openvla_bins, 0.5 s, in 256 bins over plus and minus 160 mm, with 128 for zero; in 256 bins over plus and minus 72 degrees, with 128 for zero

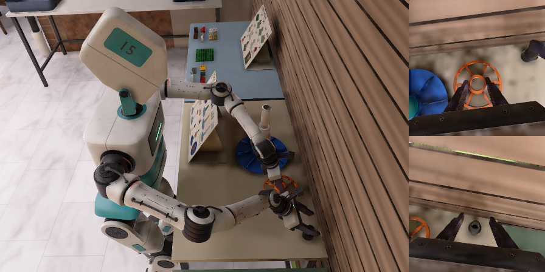R 412 332 1224, 74 46 49, 3 70 -71, 76. L 332 215 1390, 39 65 66, 3 70 -71, 51. Base. Camera 1212, -5 -71 -71

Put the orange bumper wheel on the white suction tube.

128 128 128 128 128 128 151 122 56 69 128 128 128 82 128 128 128
